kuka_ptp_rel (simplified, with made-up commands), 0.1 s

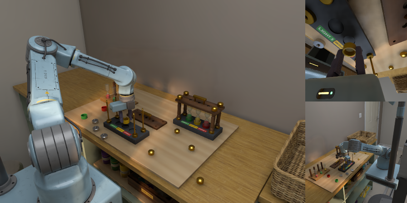R joints -70 64 -74 119 48 75 49, 464 152 82, -2 -6 -100, 94 -34 0, 30. Torso joints 572. Base. Camera -135 -514 614, 67 59 -45, 65 -76 -1

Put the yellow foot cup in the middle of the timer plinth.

PTP_REL {A1 -0.07, A2 0.57, A3 0.53, A4 0.32, A5 1.06, A6 -0.42, A7 -0.21}
GRIP(0.0)
